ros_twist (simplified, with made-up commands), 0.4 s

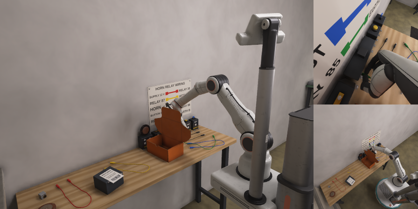R 767 24 39, 22 47 -86, 9 -88 -46, 0, tips 24 54 154, 26 78 157, 9 64 89, -14 62 79, -31 59 72. Base. Camera -528 894 761, 83 -48 -28, -51 -86 -5

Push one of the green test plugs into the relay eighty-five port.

twist: {linear: {x: 0.014, y: 0.001, z: 0.001}, angular: {x: 0.00, y: 0.00, z: 0.00}}
gripper: {position: 0.000}
thumb: {thumb_x: -0.004, thumb_y: -0.002, thumb_z: 0.003}
index: {index_x: 0.000, index_y: -0.002, index_z: -0.005}
middle: {middle_x: 0.000, middle_y: 0.000, middle_z: 0.000}
ring: {ring_x: 0.000, ring_y: 0.000, ring_z: 0.000}
little: {little_x: 0.000, little_y: 0.000, little_z: 0.000}
cmd_vel: {linear: {x: 0.000, y: 0.000}, angular: {z: 0.000}}
